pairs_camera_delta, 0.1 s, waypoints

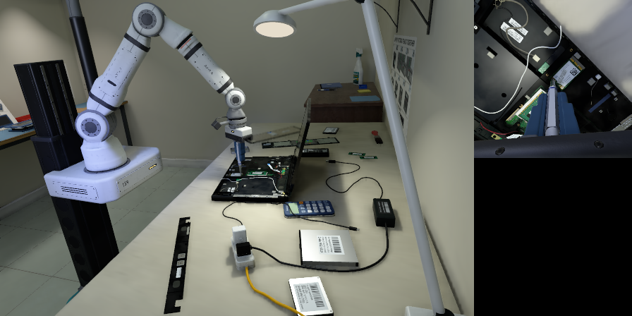R 13 -3 1189, 9 93 35, -58 -23 78, 11. Base. Camera 505, -9 -93 -35

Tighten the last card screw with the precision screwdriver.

position x=+2 y=+6 z=+1 rotation rx=+1.8 ry=+17.4 rz=+6.0 grip=-11 | base forward=+0 left=+0 turn_left=+0.0
